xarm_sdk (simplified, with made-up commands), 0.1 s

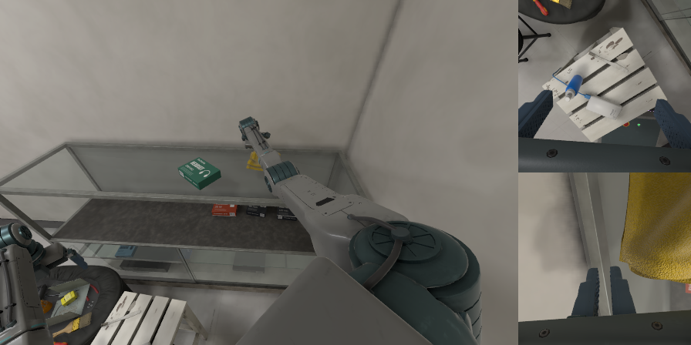R 824 -643 1087, 38 -45 -81, -52 61 -59, 12. L 724 239 991, 0 0 -100, 0 -100 0, 110. Camera 121 -59 1617, 58 -52 -62, -67 -75 0
right.set_servo_cartesian([823.5, -642.7, 1086.7, -143.8, 0.0, -139.5])
right.set_gripper_position(91)
left.set_servo_cartesian([724.2, 239.2, 990.5, -179.9, 0.1, 0.0])
left.set_gripper_position(850)

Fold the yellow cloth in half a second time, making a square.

right.set_servo_cartesian([838.5, -627.0, 1091.3, -143.5, 0.1, -139.5])
left.set_servo_cartesian([724.3, 239.2, 990.5, -179.9, 0.0, 0.0])
